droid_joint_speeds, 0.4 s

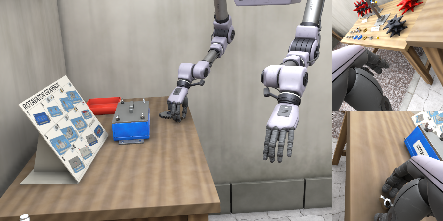R joints -38 8 106 5 -32 3, 238 -310 835, 0 0 -100, 100 1 0, 37, tips 15 19 124, 23 71 125, 5 70 125, -11 41 64, -27 38 59. L joints 19 -3 71 -4 -53 1, 596 243 916, 0 0 -100, -100 0 0, 96, tips 15 12 123, 26 -105 124, 5 -106 125, -16 -106 122, -40 -102 103. Torso joints 635. Base. Camera 1624 567 1369, -79 -54 -29, -55 83 -5

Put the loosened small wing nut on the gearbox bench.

[-0.05, 0.04, 0.13, -0.04, -0.09, 0.11, 0.65, 0.000, 0.002, 0.000, 0.000, 0.000, 0.000, 0.000, 0.000, 0.000, 0.000, 0.000, 0.000, 0.000, 0.000, 0.000, 0.00, 0.00, 0.00, 0.00, 0.00, 0.00, 0.00, 0.000, 0.000, 0.000, 0.000, 0.000, 0.000, 0.000, 0.000, 0.000, 0.000, 0.000, 0.000, 0.000, 0.000, 0.000, 0.000, 0.000, 0.000, 0.000]
